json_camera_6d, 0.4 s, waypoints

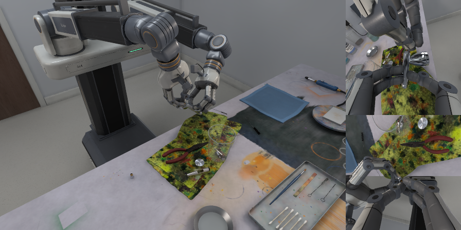R 27 -47 696, 23 59 77, -81 56 -18, 0, tips 0 -3 144, 12 7 147, -12 3 146. L 73 -13 724, -38 91 -16, -56 -9 82, 4, tips 0 15 130, 12 -7 131, -12 -7 131. Camera 543, -3 -78 -62
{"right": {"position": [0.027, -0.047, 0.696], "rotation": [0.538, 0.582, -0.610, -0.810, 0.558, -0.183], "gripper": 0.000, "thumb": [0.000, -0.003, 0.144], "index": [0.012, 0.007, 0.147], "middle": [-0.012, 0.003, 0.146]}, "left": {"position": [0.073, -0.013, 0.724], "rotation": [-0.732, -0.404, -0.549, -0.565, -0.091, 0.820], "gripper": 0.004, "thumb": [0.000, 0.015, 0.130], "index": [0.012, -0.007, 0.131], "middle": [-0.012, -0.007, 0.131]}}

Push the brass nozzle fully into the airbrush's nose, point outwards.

{"right": {"position": [0.027, -0.047, 0.696], "rotation": [0.538, 0.582, -0.610, -0.810, 0.558, -0.183], "gripper": 0.006, "thumb": [0.000, -0.013, 0.144], "index": [0.012, 0.016, 0.146], "middle": [-0.012, 0.013, 0.146]}, "left": {"position": [0.073, -0.013, 0.724], "rotation": [-0.732, -0.404, -0.549, -0.565, -0.092, 0.820], "gripper": 0.000, "thumb": [0.000, -0.004, 0.118], "index": [0.012, 0.012, 0.114], "middle": [-0.012, 0.009, 0.121]}}
